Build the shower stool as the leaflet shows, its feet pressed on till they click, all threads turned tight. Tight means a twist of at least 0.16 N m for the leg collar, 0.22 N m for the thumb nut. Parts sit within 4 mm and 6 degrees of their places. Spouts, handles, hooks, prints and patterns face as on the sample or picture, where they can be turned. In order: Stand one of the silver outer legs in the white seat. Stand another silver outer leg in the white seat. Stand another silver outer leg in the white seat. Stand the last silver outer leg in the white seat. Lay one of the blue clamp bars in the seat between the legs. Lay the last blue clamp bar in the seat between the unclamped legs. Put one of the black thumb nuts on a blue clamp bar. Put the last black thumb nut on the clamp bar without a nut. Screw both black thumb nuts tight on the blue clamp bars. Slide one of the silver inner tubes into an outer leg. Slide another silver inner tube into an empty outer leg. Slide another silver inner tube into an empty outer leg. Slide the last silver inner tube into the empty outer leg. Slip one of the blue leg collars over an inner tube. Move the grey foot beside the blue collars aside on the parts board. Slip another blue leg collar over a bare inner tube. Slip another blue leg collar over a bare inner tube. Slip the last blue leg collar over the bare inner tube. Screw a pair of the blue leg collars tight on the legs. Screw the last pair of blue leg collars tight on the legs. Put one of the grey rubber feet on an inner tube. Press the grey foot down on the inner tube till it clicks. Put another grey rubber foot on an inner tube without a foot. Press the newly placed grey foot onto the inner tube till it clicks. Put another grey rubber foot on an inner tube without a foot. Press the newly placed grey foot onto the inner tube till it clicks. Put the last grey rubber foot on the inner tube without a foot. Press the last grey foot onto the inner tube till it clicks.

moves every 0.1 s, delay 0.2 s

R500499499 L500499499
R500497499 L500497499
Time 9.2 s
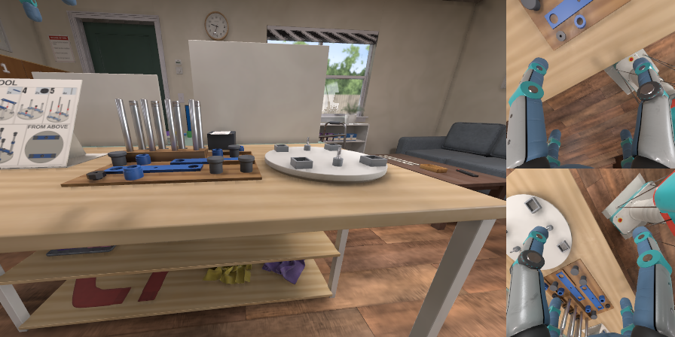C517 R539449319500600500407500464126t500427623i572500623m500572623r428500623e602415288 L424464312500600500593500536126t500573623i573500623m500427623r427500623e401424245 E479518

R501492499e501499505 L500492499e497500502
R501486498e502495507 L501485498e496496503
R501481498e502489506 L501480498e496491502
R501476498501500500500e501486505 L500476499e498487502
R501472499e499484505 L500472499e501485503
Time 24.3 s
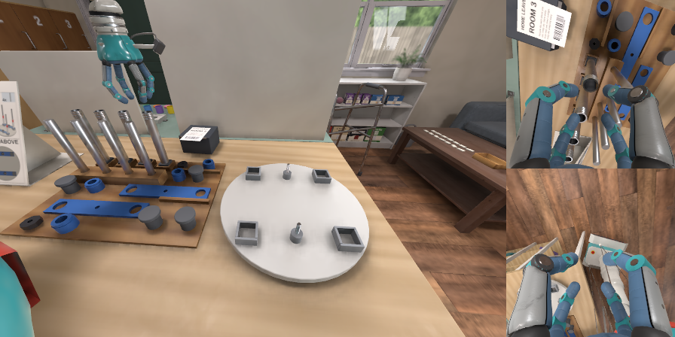C536 R617497223500600500412500452046t500470623i530500623m500530623r470500623e623443150 L425528366500600500584500445046t500530623i530500623m500470623r471500623e384453310 E532536

R499498499
hold
R500498500
hold
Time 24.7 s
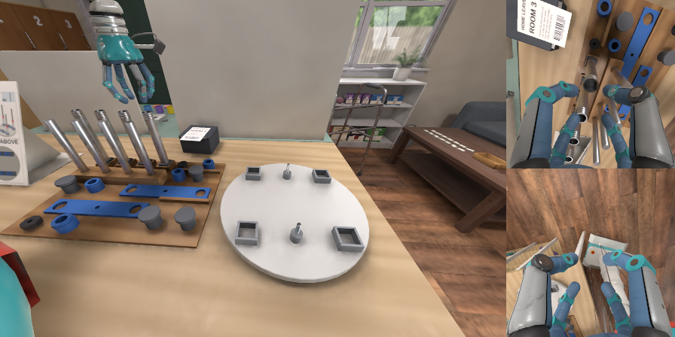C536 R617497223500600500412500452046t500470623i530500623m500530623r470500623e623443150 L425528366500600500584500445046t500530623i530500623m500470623r471500623e384453310 E532536

hold
L502506500
L505514500
L506522500
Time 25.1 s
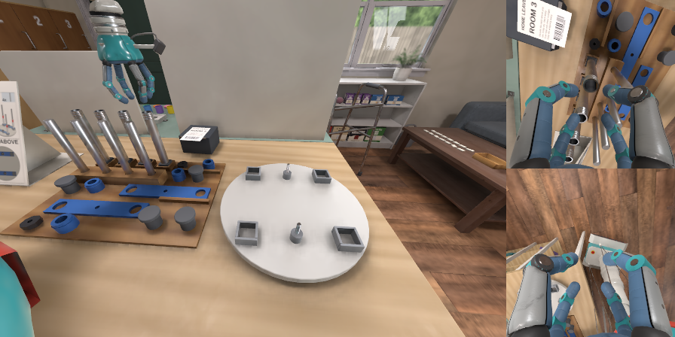C536 R617497223500600500412500452046t500470623i530500623m500530623r470500623e623443150 L425528366500600500584500445046t500530623i530500623m500470623r471500623e384453310 E532536

L506525501
L503525500e507507508
L501523500
L500519500
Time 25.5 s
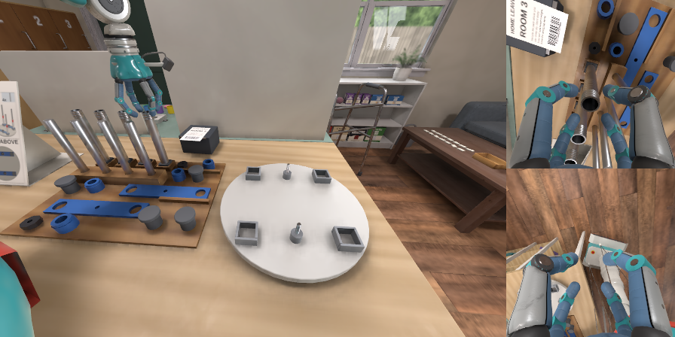C536 R617497223500600500412500452046t500470623i530500623m500530623r470500623e623443150 L428538366500600500584500445046t500530623i530500623m500470623r471500623e386456313 E532536

L499516499
L500509500
hold
hold
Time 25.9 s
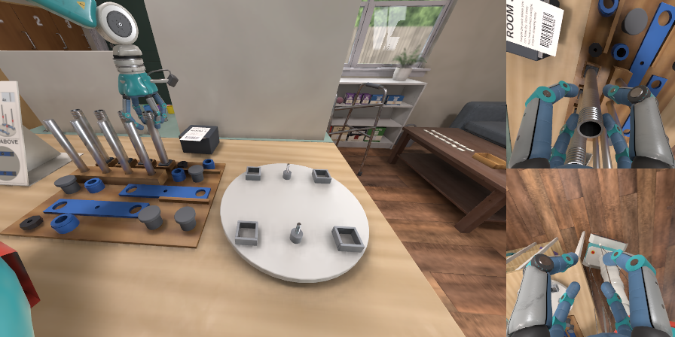C536 R617497223500600500412500452046t500470623i530500623m500530623r470500623e623443150 L428546366500600500584500445046t500530623i530500623m500470623r470500623e388459316 E532536

L500498499
Lt500496500i496500500m500504500r504500500
Lt500495500i495500500m500505500r505500500
Li495500500m500505500r505500500
Lt500495500i495500500m500505500r505500500
Lt500495500i495500500m500505500r505500500
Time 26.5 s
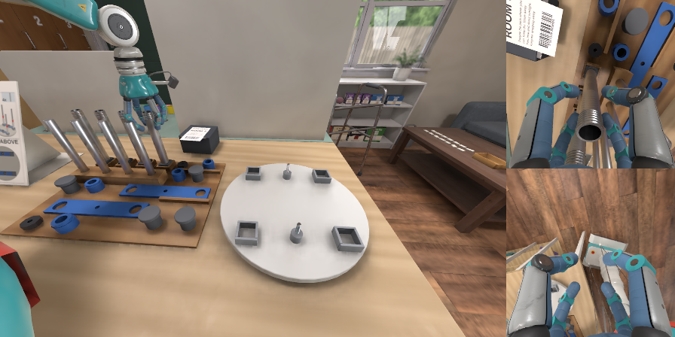C536 R617497223500600500412500452046t500470623i530500623m500530623r470500623e623443150 L428547366500600500584500445039t500526623i526500623m500474623r474500623e388459316 E532536

Lt500495500i495500500m500505500r505500500
Lt500495500i495500500m500505500r505500500
Lt500495500i495500500m500505500r505500500
Lt500495500i495500500m500505500r505500500
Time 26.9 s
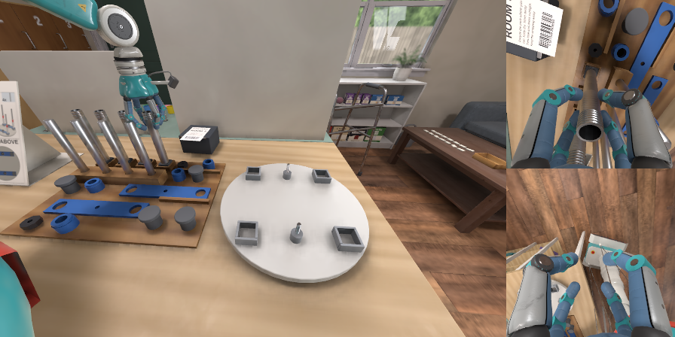C536 R617497223500600500412500452046t500470623i530500623m500530623r470500623e623443150 L428547366500600500584500445029t500521623i522500623m500478623r478500623e388459316 E532536

Lt500497500i495500500m500503500r505500500
Lt500496498i493500497m500507497r507500497
Lt500487493i481500489m500521489r520500489
Lt500479487i470500479m500531479r530500479
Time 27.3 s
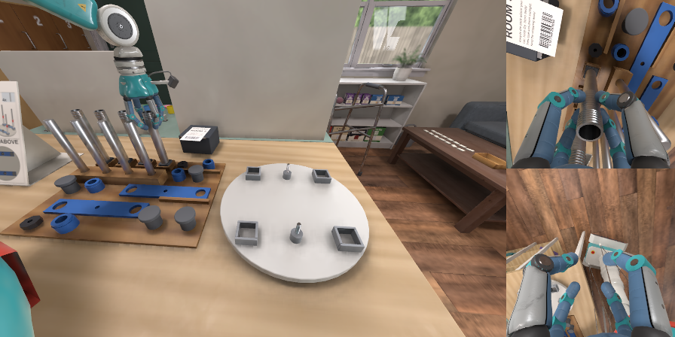C536 R617497223500600500412500452046t500470623i530500623m500530623r470500623e623443151 L428547366500600500584500445022t500517624i517500624m500481624r482500624e388459316 E532536

Lt500477485i468500476m500534475r532500476
L500497500i469500477m500533476
L500488500
L501478499t500479486
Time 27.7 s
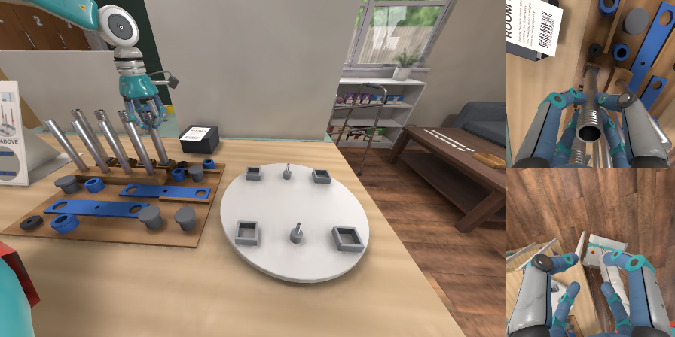C536 R617497223500600500412500452046t500470623i530500623m500530623r470500623e623443150 L428547366500600500584500445018t500515622i516500622m500483623r484500622e388459316 E532536

L509469493
L520465487
L533473480
L542483475
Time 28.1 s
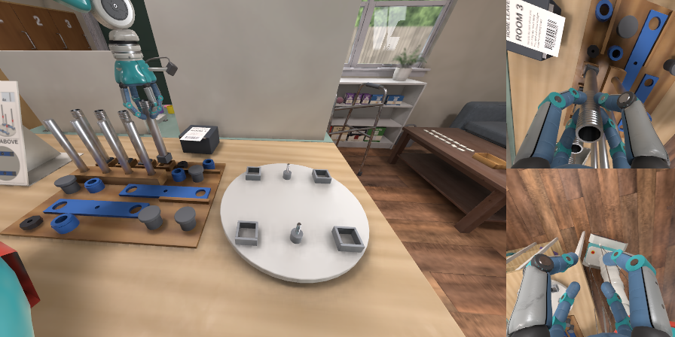C536 R617497223500600500412500452046t500470623i530500623m500530623r470500623e623443150 L431537365500600500584500445018t500515622i516500622m500483623r484500622e387456314 E532536

L546489473
L546490473501500500500
L547493473e520500515
L547497472500500499500e524501517
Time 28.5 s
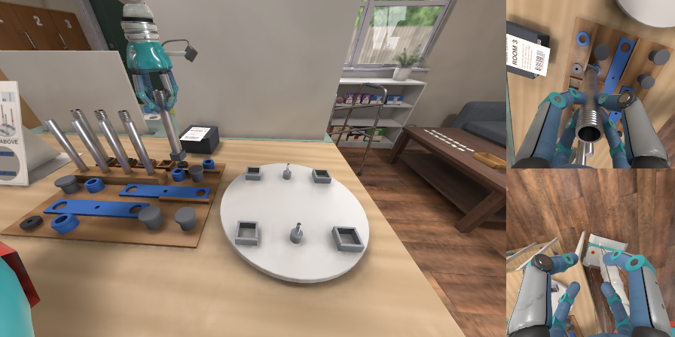C536 R617497223500600500412500452046t500470623i530500623m500530623r470500623e623443150 L448530354500600500584500445018t500515622i516500622m500483623r484500622e390455316 E532536

L547500472
L547502472
L547502473
L547502473
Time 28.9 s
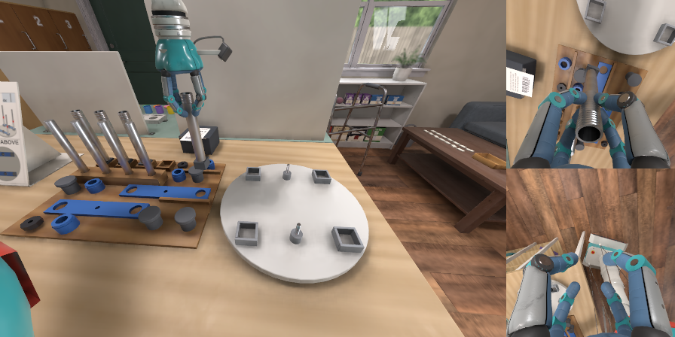C536 R617497223500600500412500452046t500470623i530500623m500530623r470500623e623443150 L471531341500600500583500445018t500515622i516500622m500483623r484500622e403457326 E532536

L547502472e544507516
L547502472500500499500e545506513
L547502472e548507510
L547502472e550508507
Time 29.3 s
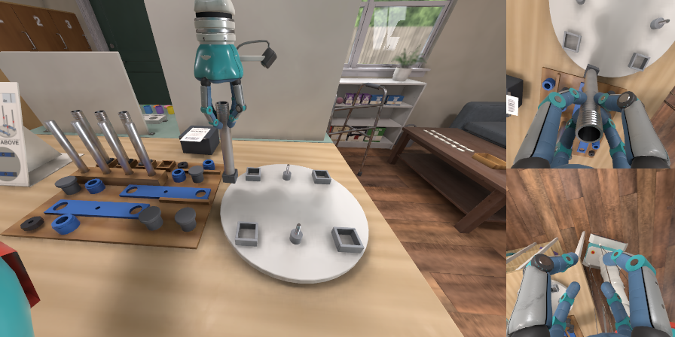C536 R617498223500600500412500452046t500470623i530500623m500530623r470500623e623443150 L489532331500600500583500445018t500515622i516500622m500483623r484500622e417460331 E532536

L547500472
L546501471
L547502471
L547502472
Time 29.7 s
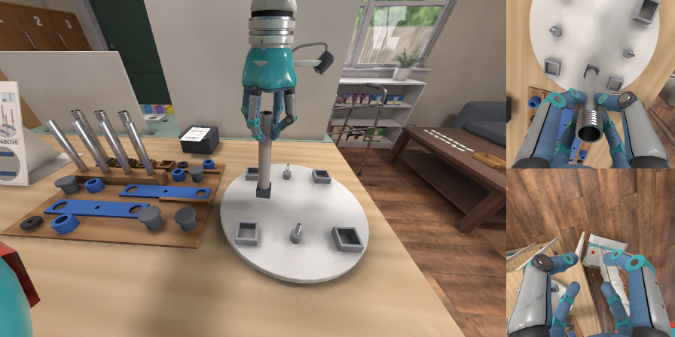C536 R617497223500600500412500452046t500470623i530500623m500530623r470500623e623443150 L509533319500600500583500445018t500515622i516500622m500483623r484500622e438463335 E532536

L544501473
L540501475500499499500
L531501481
L522500487
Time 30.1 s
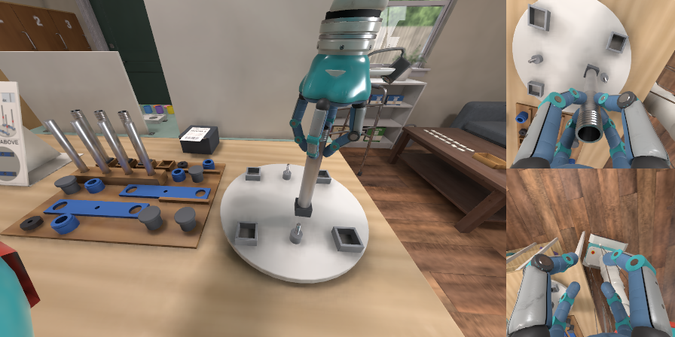C536 R617497223500600500412500452046t500470623i530500623m500530623r470500623e623443150 L529534308500600500583500445018t500515622i516500622m500483623r484500622e460466332 E532536

L511499493
hold
hold
hold
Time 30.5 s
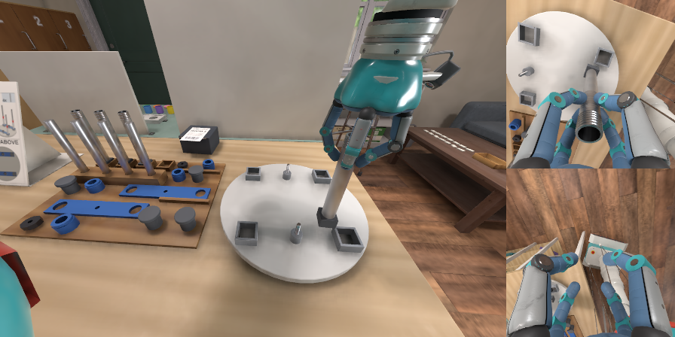C536 R617497223500600500412500452046t500470623i530500623m500530623r470500623e623443150 L537535303500600500584500446018t500515622i516500622m500483623r484500622e470468328 E532536

hold
hold
L499497499
Lt500479487i469499478m500533476r531499478
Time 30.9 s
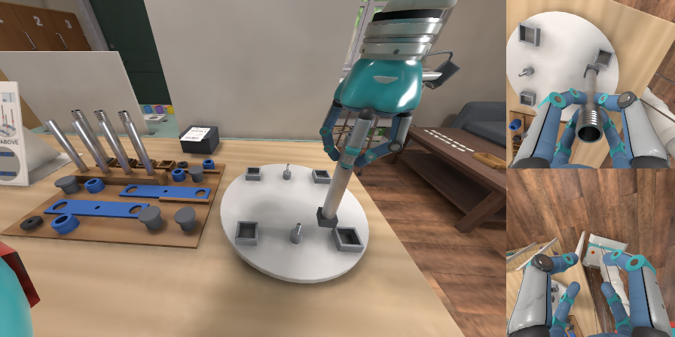C536 R617497223500600500412500452046t500470623i530500623m500530623r470500623e623443150 L537535303501600500584500446018t500515622i516500622m500483623r484500622e470468328 E532536

hold
hold
L507498494500498501500
L515499489500496501500
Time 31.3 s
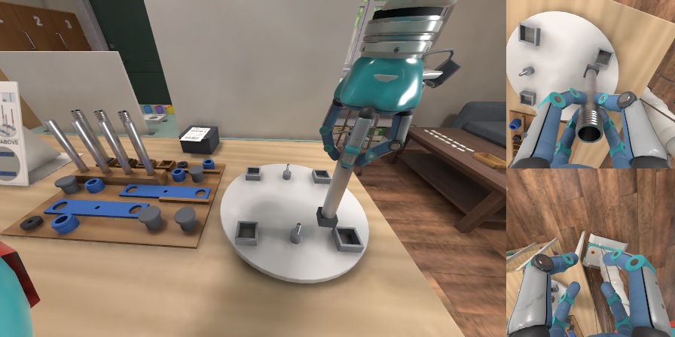C536 R617497223500600500412500452046t500470623i530500623m500530623r470500623e623443150 L537535303501600500584500446018t500515622i516500622m500483623r484500622e470468328 E532536

L521499484501495501500
L522500483501494501500i469499478r531499478
L516503487501496501500i469499478r531499478
L508506493i469499478r531499478
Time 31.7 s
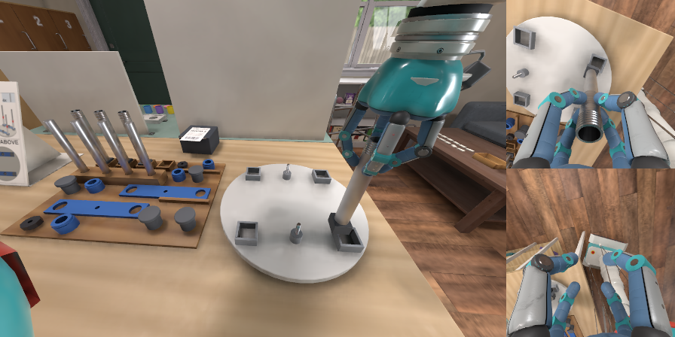C536 R617497223500600500412500452046t500470623i530500623m500530623r470500623e623443150 L544535299499600501587501451018t500515622i516500622m500483623r484500622e477468325 E532536

L503504498i469499478r531499478
Li469499478r531499478
Li469499478r531499478
L499499499i469499478r531499478
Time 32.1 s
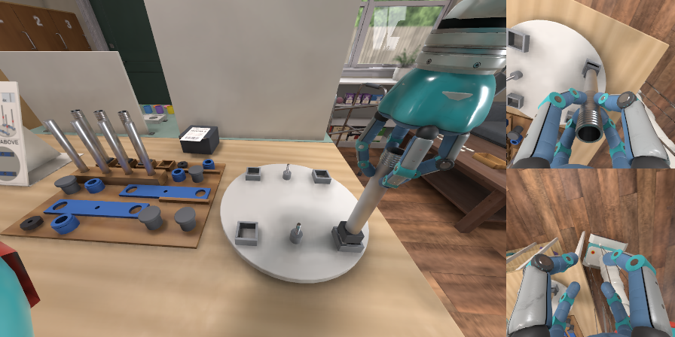C536 R617497223500600500412500452046t500470623i530500623m500530623r470500623e623443150 L548537296498600502588502453018t500515622i516500622m500483623r484500622e482469321 E532536

Li469499478r531499478
L498500499i469499478r531499478
L497501499i469499478r531499478
L498503500i469499478r531499478
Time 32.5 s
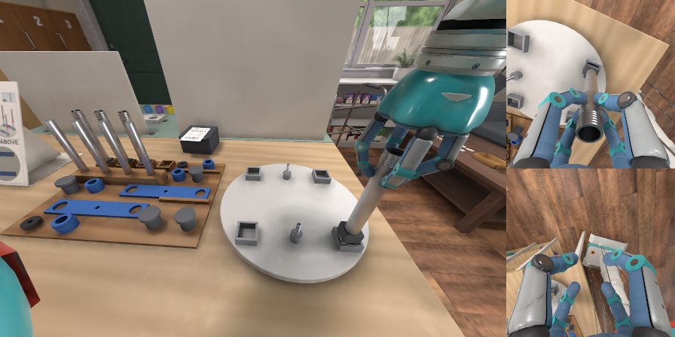C536 R617497223500600500412500452046t500470623i530500623m500530623r470500623e623443150 L547537296498600502588502453018t500515622i516500622m500483623r484500622e482470321 E532536

L499504500i469498478r531498478
L499505499i469498478r531498478
L499498499i469498478r531498478
Li469498478r531498478
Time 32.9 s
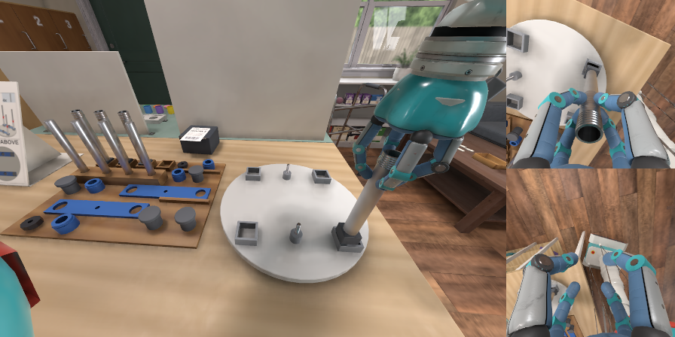C536 R617497223500600500412500452046t500470623i530500623m500530623r470500623e623443151 L547538296499600502588502453018t500515622i516500622m500483623r484500622e482470322 E532536

Li469498478r531498478
Li469498477r531498478
Li469498477r531498478
Li469498477r531498478
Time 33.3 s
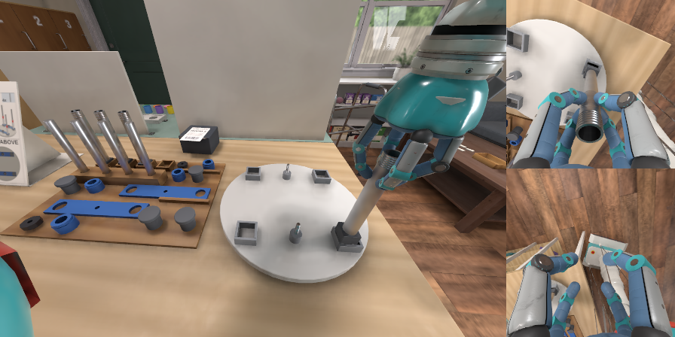C536 R617497223500600500412500452046t500470623i530500623m500530623r470500623e623443150 L547538296498600502588502453018t500515622i516500622m500483622r484500622e482470322 E532536

L499498500i469498477r531498478
L497493501500499500500i469498477r531498478
L493489503i469498477r531498478
L484490509i469498477r531498478
